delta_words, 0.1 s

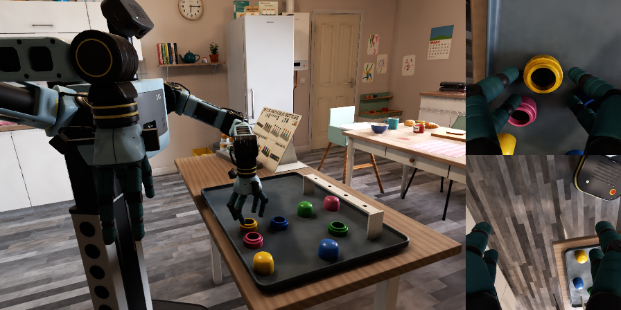R -166 200 392, 0 100 0, -16 0 99, 112, tips 19 -66 131, 19 66 131, -19 66 131, -19 -66 131. L 26 437 786, 0 100 0, 82 0 57, 54, tips 18 35 131, 19 -35 131, -19 -35 131, -19 35 131. Base. Camera 492, -1 29 96, 100 5 0

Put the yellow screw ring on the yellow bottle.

R right 0 tipaway 0t500500500i500500500m500500500r500500500 L left 1 down 16 open 1t500500500i500499500m500500500r500500500 B500500500
